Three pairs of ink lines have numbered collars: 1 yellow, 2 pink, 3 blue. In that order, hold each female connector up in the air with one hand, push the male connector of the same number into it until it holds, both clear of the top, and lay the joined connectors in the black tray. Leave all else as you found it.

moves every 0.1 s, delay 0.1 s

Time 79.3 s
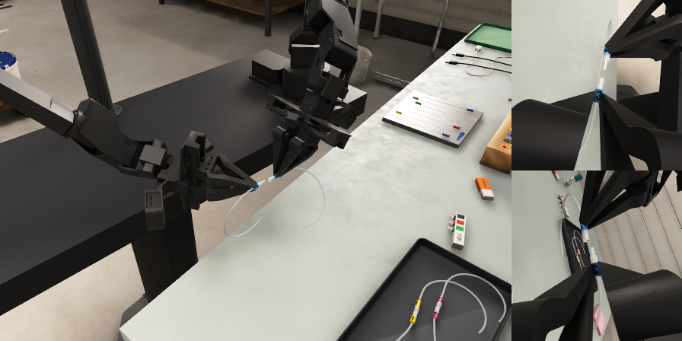C539 R503602371597516480514401490006 L509604379464586464439507579005

hold
R503490502502500497500
hold
R503490502501500497500 L499491496
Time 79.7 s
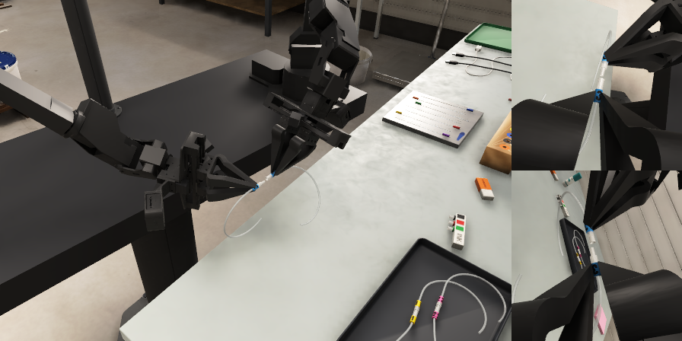C539 R503602371597516479513402488006 L508603379461585464435503576005

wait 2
R504489503499499497500
R505488504498497496500
R505488507 L496491497
R504489508498497497500 L493491498498500501500
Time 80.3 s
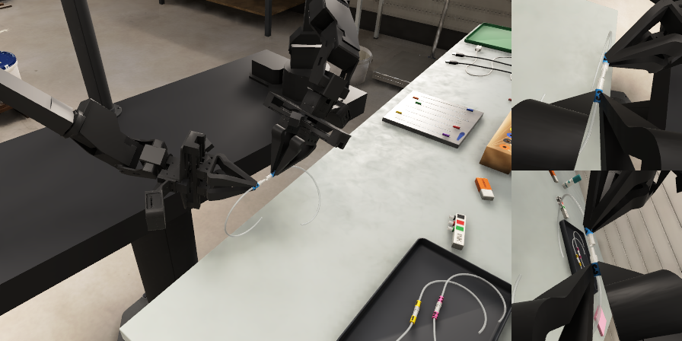C539 R504602371597514481513401489006 L508603379461585464435503576005

hold
hold
hold
hold
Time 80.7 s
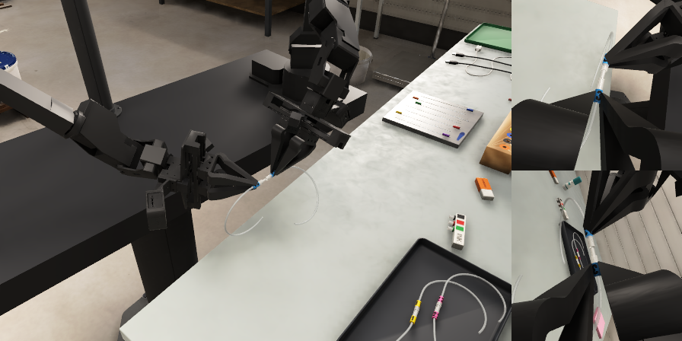C539 R504602371597514481513401490006 L508603379461585464435502576005

hold
hold
hold
hold
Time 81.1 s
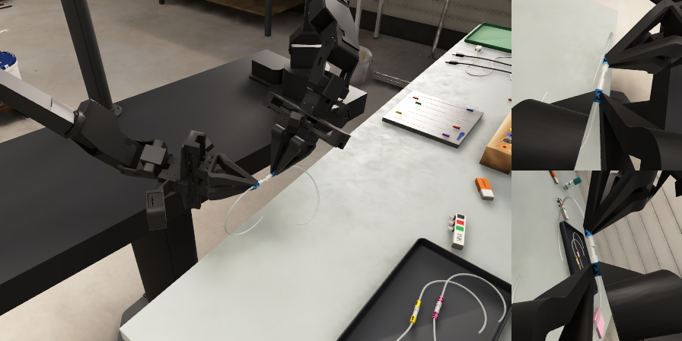C539 R504602371597514481513401490006 L508603379461585464435502576005

hold
hold
hold
hold
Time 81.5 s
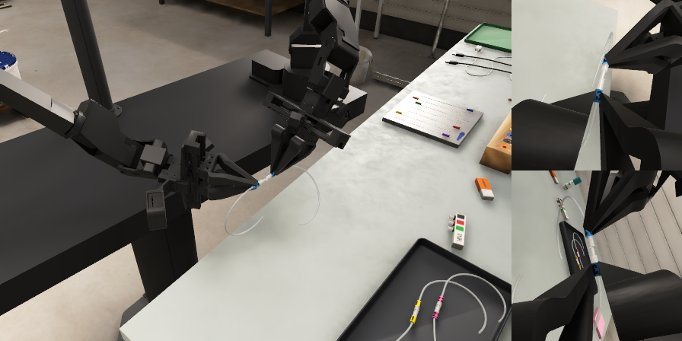C539 R504602371597514481513401490006 L508603379461585464435502576005

R501488522500495497500 L482490498497503501500
R499487536500492497500 L472488499497505502500
R498485549499489496500 L463486500496506502500
R496484561499486496500 L455485501496507503500
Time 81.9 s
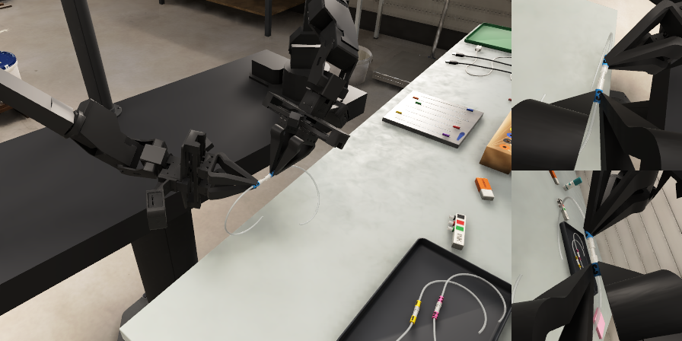C539 R504602372597514482513401490006 L508603379461585464435502576005

R494483570499484496500 L448484502495509503500
R493482576499483495500 L444482503495509504500
R492482576499483495500 L445482503
L446482503495509504500
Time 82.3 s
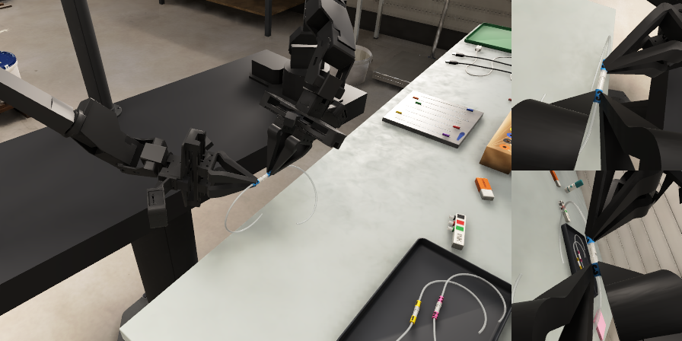C539 R504602373597514482513401490006 L507603379461585465436503576005

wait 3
R496483553499488496500 L461484501495506504500
R499485532500492496500 L476487499496504503500
R502487510500497497500 L491489498497501502500
R504488492500501497500 L503490497498499501500
R504489488500502498500 L506491497499498501500
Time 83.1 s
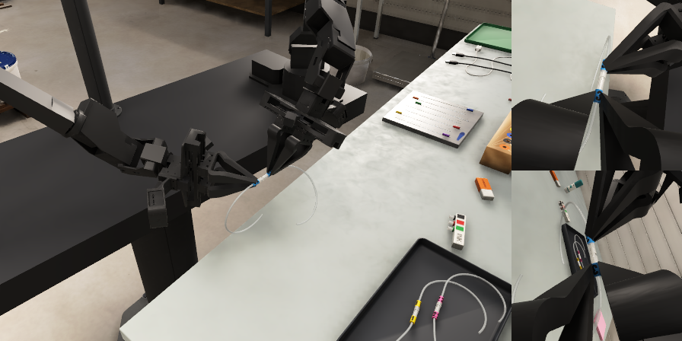C539 R504602373597514482513401490006 L507603379461585464436503577005

R504489489 L505491497
R503489494500501498500 L501491497498499501500
R503488499500501497500 L498490496
R502488500500500497500 L497490496497500501500
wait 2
R503488501500500497522
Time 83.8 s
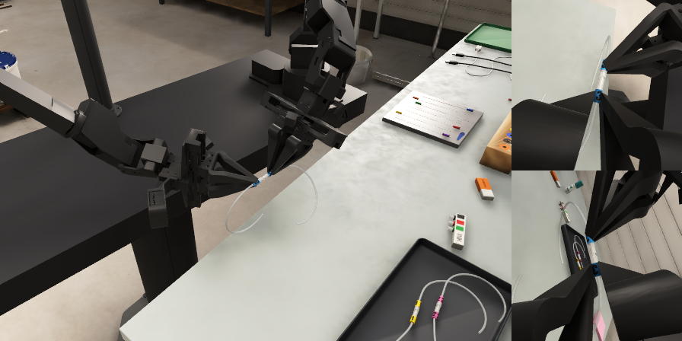C539 R504602373597514483513401491006 L507603379461585465435502576005

hold
hold
hold
R501487501502501497500
R493484503507504497500
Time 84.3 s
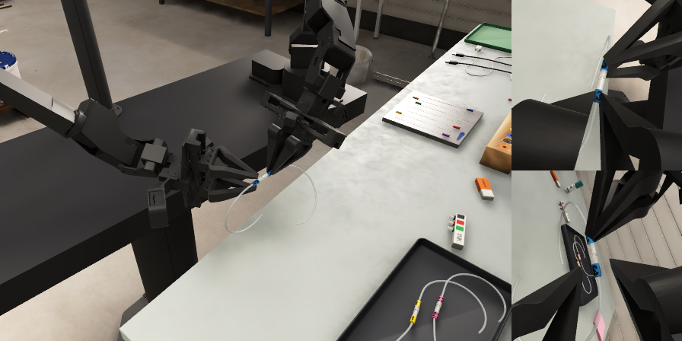C539 R504602373597514483513401491028 L507603379461585465436502576005

R482480504514509497500 L500491495
R467477504524515498500 L510492488497500499500
R456475500533522498500 L523494479497499498500
R452480488539527499500 L541497467497498497500
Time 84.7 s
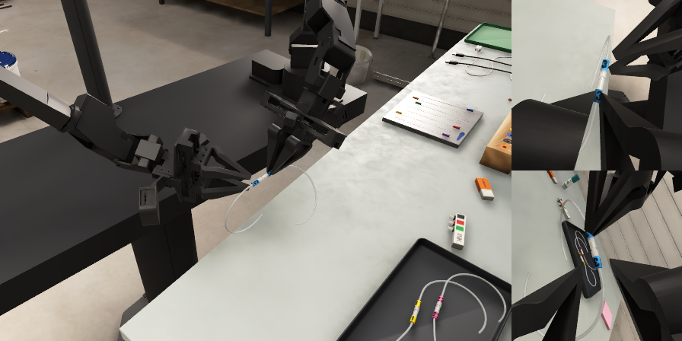C539 R498601373595518475512404474028 L507603378461585464436503577005

R454486476541532500500 L554499458496496497500
R460491463542534501500 L561500453495495497500
R466494455543536501500 L562500450495495497500
R471494451543536500500 L562499450494495498500
